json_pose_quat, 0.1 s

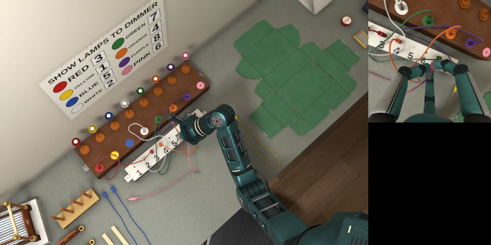R 509 -263 880, 31 -15 -94, -51 -86 -3, 4, tips 0 -6 152, 16 9 151, -5 3 152. Base. Camera 352 89 2211, 13 -27 -96, -91 -41 0
{"arm": {"position": [0.509, -0.263, 0.880], "rotation": [0.032, 0.949, -0.262, 0.174], "gripper": 0.004, "thumb": [0.000, -0.006, 0.152], "index": [0.016, 0.009, 0.151], "middle": [-0.005, 0.003, 0.152]}, "base": [0.000, 0.000, 0.000]}

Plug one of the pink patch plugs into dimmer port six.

{"arm": {"position": [0.519, -0.262, 0.879], "rotation": [-0.032, 0.925, -0.370, 0.079], "gripper": 0.019, "thumb": [0.000, 0.016, 0.136], "index": [-0.011, -0.007, 0.132], "middle": [0.022, -0.013, 0.128]}}
